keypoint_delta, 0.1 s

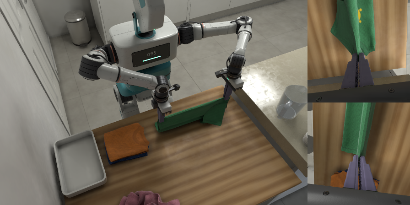R 17 1029 721, 0 100 0, 38 0 -92, 4. L 375 1028 863, 1 100 0, -39 1 92, 4. Base. Camera 1952, -2 78 63, 100 2 0

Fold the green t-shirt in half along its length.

R495486512498499506501500497 L495487513497500504501500496
